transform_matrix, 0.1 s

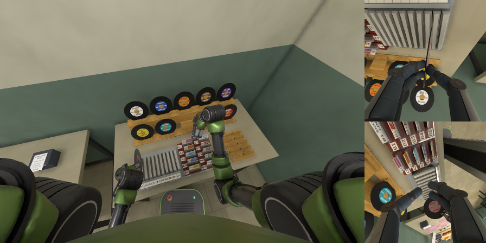R 441 -79 324, -25 28 -93, -97 -8 24, 12, tips 0 -15 145, 12 14 147, -12 14 147. L 287 269 246, 51 -1 -86, -15 98 -10, 0, tips 0 8 144, 12 -6 146, -12 -6 146. Base. Camera 102 0 975, 56 -1 -83, -2 -100 0
right matrix: 0.008 -0.967 -0.254 0.441 -0.957 -0.081 0.279 -0.079 -0.290 0.241 -0.926 0.324; gripper: 0.012; thumb: 0.000 -0.015 0.145; index: 0.012 0.014 0.147; middle: -0.012 0.014 0.147
left matrix: -0.850 -0.149 0.505 0.287 -0.178 0.984 -0.011 0.269 -0.495 -0.099 -0.863 0.246; gripper: 0.000; thumb: 0.000 0.008 0.144; index: 0.012 -0.006 0.146; middle: -0.012 -0.006 0.146
base: 0.000 0.000 0.000

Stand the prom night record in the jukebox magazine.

right matrix: 0.007 -0.967 -0.254 0.440 -0.957 -0.080 0.279 -0.079 -0.290 0.241 -0.926 0.324; gripper: 0.011; thumb: 0.000 -0.014 0.145; index: 0.012 0.013 0.147
left matrix: -0.842 -0.181 0.508 0.270 -0.205 0.979 0.009 0.281 -0.499 -0.096 -0.861 0.244; thumb: 0.000 -0.005 0.137; index: 0.012 0.005 0.141; middle: -0.012 0.005 0.141
